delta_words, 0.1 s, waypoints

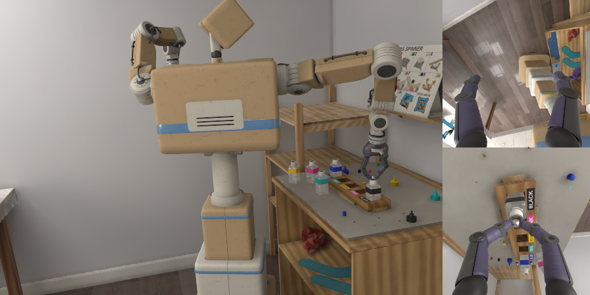R 550 538 1506, 0 98 21, -100 0 -3, 13, tips 0 -16 146, 0 13 147. L -234 228 1951, 0 100 0, 99 0 -15, 126, tips 0 75 146, 0 -74 147. Base. Camera 679, -2 24 97, 100 8 0

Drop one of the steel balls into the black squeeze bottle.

R up 1 near 5 open 7t500496500i500506500 L right 0 tipaway 0 B500500501
